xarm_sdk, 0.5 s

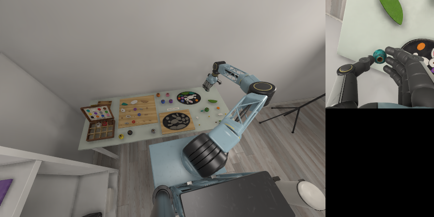R 741 -483 97, 1 0 -100, -37 93 0, 29, tips 0 -26 176, 30 22 178, 0 26 178, -30 22 177. Base. Head -12 57. Camera 8 188 989, 53 -11 -84, -20 -98 0
arm.set_servo_cartesian([741.3, -482.7, 96.7, -179.8, 0.6, -158.5])
arm.set_gripper_position(164)
arm.move_thumb(0.0, -26.4, 175.7)
arm.move_index(30.3, 22.4, 177.5)
arm.move_middle(0.0, 26.2, 178.5)
arm.move_ring(-30.3, 22.2, 177.5)
base.move(0.0, 0.0, 0.0)
head.move(-11.7, 57.2)

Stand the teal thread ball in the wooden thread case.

arm.set_servo_cartesian([721.1, -356.3, 123.5, -180.3, 0.2, -158.5])
arm.set_gripper_position(81)
arm.move_thumb(0.0, -22.2, 175.1)
arm.move_index(30.3, 22.2, 177.5)
arm.move_middle(0.0, 20.4, 177.6)
arm.move_ring(-30.3, 22.7, 177.9)
